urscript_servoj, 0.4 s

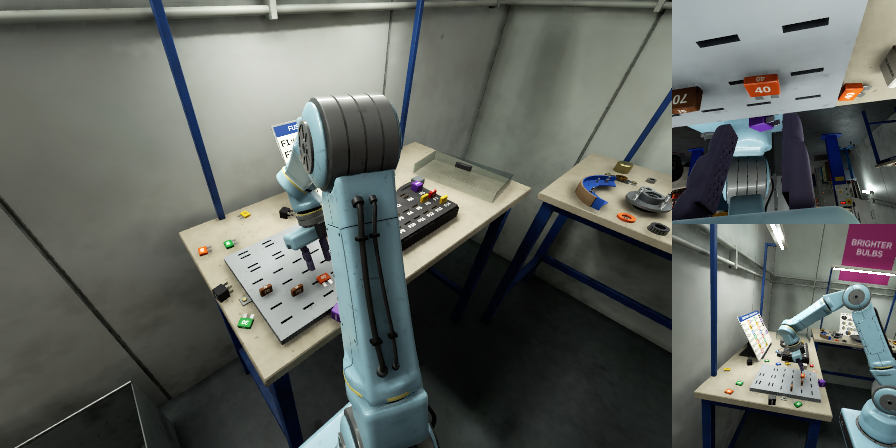R joints 23 24 4 108 -36 89 137, 410 -155 71, -46 1 -89, 5 -100 -3, 38. Torso joints 424. Base. Head -38 38. Camera 8 131 561, 61 -49 -62, -62 -78 0
servoj([0.3947, 0.4167, 0.0676, 1.8839, -0.6336, 1.5565, 2.3889])
rq_move(121)
set_torso([0.424])
set_base([0.000, 0.000, 0.0000])
set_head([-0.6697, 0.6701])

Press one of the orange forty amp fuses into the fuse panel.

servoj([0.3750, 0.4549, 0.0378, 1.8658, -0.6349, 1.5974, 2.4799])
set_base([0.000, 0.000, 0.0002])
